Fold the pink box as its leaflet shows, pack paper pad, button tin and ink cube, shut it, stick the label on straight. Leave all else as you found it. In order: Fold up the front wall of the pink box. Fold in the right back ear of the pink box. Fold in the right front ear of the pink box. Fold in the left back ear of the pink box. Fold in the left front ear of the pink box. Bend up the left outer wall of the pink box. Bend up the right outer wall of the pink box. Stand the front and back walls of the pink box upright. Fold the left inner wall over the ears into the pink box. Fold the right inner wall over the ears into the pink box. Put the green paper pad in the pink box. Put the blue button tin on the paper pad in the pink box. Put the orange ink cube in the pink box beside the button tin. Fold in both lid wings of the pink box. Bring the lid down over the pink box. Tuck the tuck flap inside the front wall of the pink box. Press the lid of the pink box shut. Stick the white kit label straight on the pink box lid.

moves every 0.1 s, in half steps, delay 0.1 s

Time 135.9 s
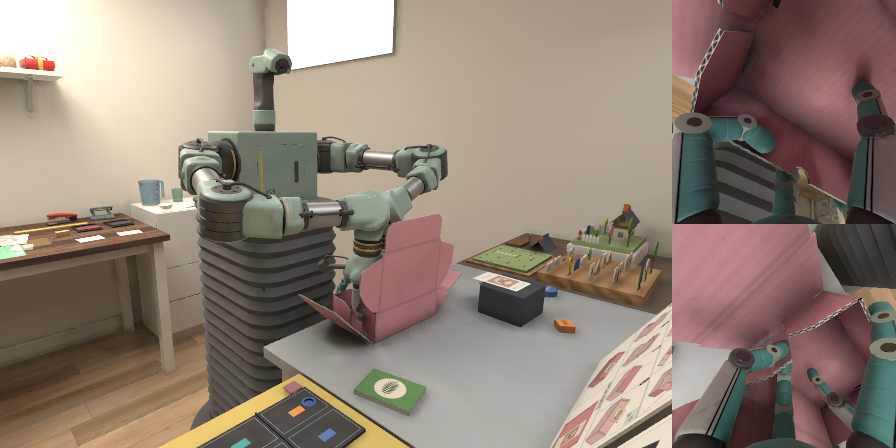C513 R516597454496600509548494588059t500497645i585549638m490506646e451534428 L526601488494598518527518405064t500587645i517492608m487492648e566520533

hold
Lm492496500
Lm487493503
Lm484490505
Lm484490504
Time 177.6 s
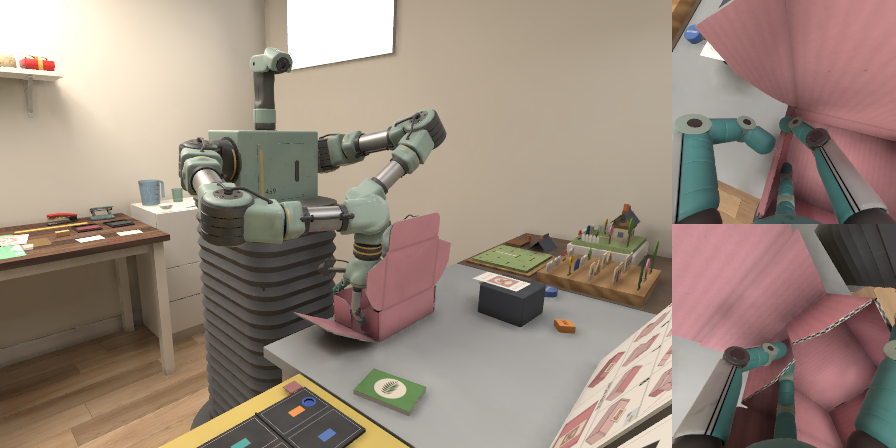C513 R516599454497600508548495588071t500495644i599558625m494508644e451536429 L555586486565572477488481403051t500502648i517491608m430464649e560497529

hold
hold
Ri495497505
Ri490494510
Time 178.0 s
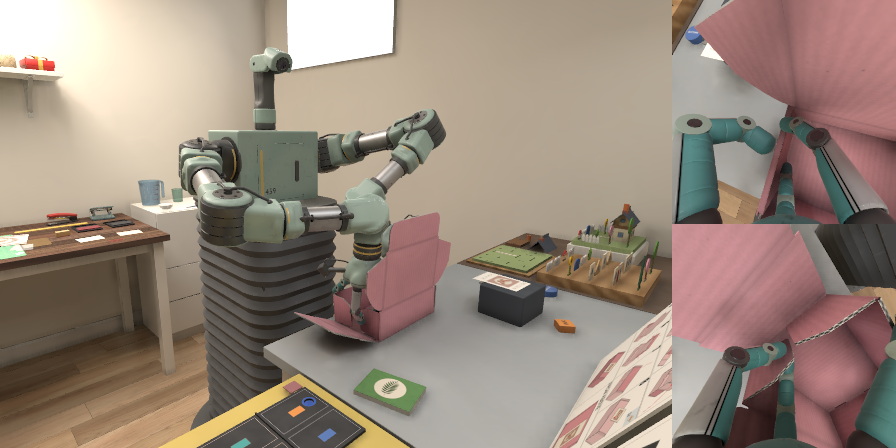C513 R516599454497600508548495588070t500495644i598557626m494508644e451536429 L555586486566572478488481403051t500503648i517491608m430464649e559497529

Ri488493511
Ri486491512
Ri485491511
Ri485490511
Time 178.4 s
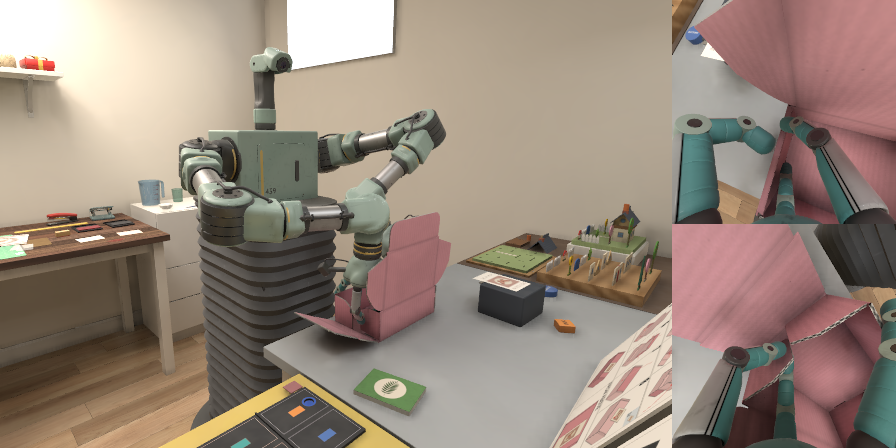C513 R516599454496600508548495588063t500494644i590552634m494507644e451536429 L555586486566572478488481403051t500503648i517491608m430464649e559497529

hold
hold
hold
hold
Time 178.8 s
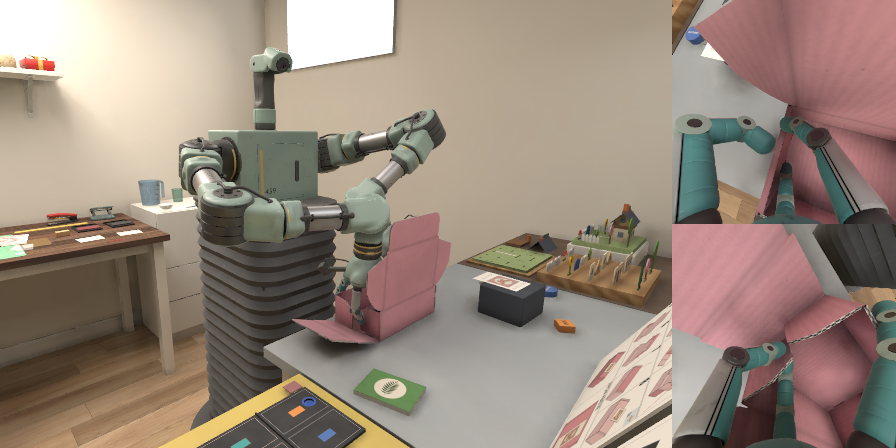C513 R516599454496600509548494588061t500494644i587550636m493507645e451536429 L555586486566572478488481403051t500503648i517491608m430464649e559497529

hold
hold
Ri505503496
Ri509505492
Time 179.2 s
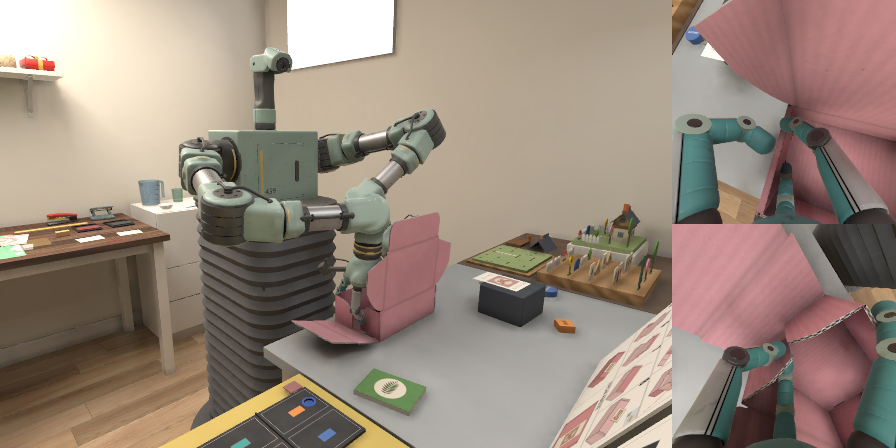C513 R516599454496600509548494588061t500494644i587550636m493507645e451536429 L555586486566572478488481403051t500503648i517491608m430464649e559497529

Ri509505492
Rt500504498
Ri501501499
Ri498499501
